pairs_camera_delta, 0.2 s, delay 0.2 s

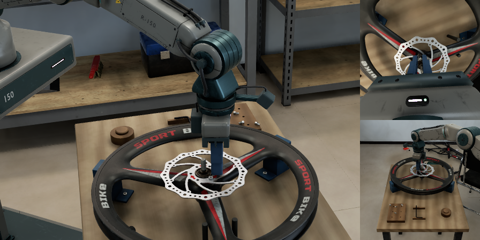R 69 84 1117, 4 87 50, -9 50 -86, 12. Camera 745, -5 -86 -50

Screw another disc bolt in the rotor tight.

position x=+0 y=+1 z=+0 rotation rx=-1.5 ry=-35.4 rz=-20.1
